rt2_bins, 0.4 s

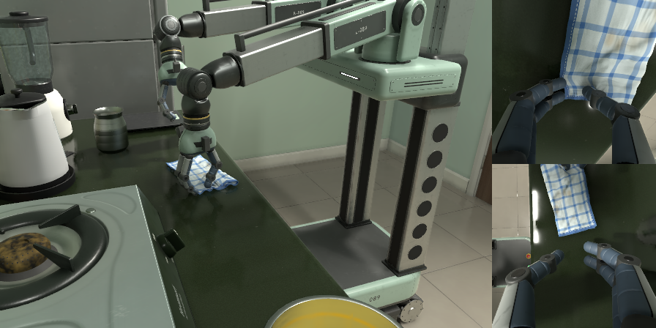R 651 78 118, 0 44 -90, 100 0 0, 28, tips 0 -23 145, 12 22 147, -12 22 147. L 661 329 17, -1 -1 -100, -96 -29 1, 23, tips 0 21 145, 12 -19 146, -12 -21 146. Camera 861 1181 462, -32 -86 -41, -94 35 0

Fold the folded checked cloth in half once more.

0 128 128 128 128 128 128 197 128 128 128 128 128 128 128 128 128 129 128 128 128 128 128 255 128 105 118 128 145 122 128 146 122
